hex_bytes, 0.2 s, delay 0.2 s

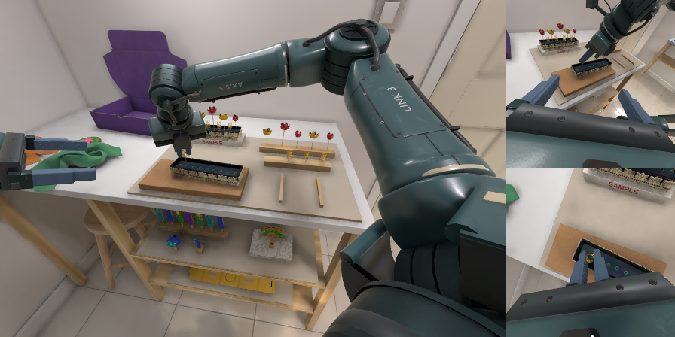R -184 285 457, -19 88 43, 92 0 40, 13. L -317 212 312, 71 38 59, 63 0 -77, 110. Base. Head -35 37. Camera 1184, 0 60 80, 100 0 0

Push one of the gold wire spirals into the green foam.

7E2803844800800800E79800800800800800800000800800800800800
